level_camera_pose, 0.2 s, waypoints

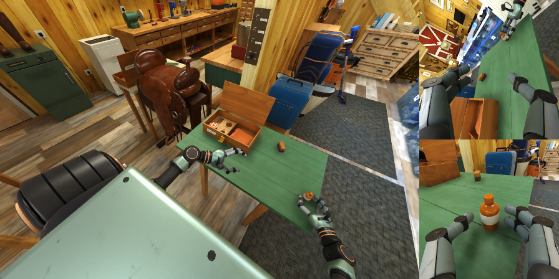R 506 728 228, 10 26 96, 99 0 -11, 53, tips 0 -36 146, 12 35 146, -12 34 146. L 149 569 341, 96 29 2, -25 85 -46, 67, tips 0 43 145, 12 -42 147, -12 -41 147. Base. Camera 758, 1 77 64, 100 -1 0
R627682307510526596599500489053t500500500i500500500m500500500 L537642335596529502475585454067t500500500i500500500m500500500 B500500500

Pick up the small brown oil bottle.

R627683308510526596599500489054
